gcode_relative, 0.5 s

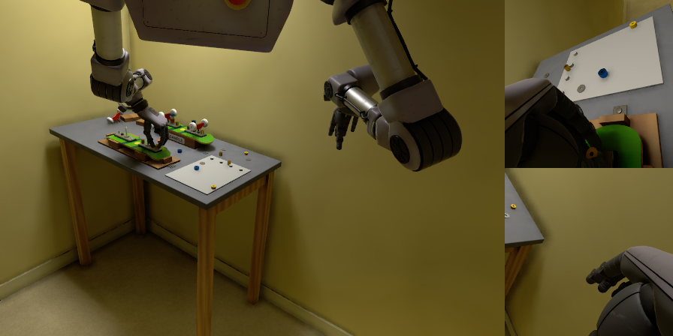R 307 -330 1006, 0 0 -100, 100 0 0, 96, tips 15 -12 123, 26 105 124, 5 106 125, -16 106 122, -40 102 103. L 484 296 847, 0 1 -100, -4 100 1, 9, tips 16 -34 124, 21 -59 125, 5 -57 126, -11 -40 59, -27 -37 54. Base. Camera -693 -130 1348, 90 4 -43, 9 -99 8

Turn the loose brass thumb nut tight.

T2 G91 G1 X0.7 Y-1.4 Z1.1 A0.0 B0.0 C58.7 S14.4
T2 M100 (thumb) -0.4 3.2 0.3
T2 M100 (index) 0.2 -3.9 0.2
T2 M100 (middle) 0.0 -4.0 0.3
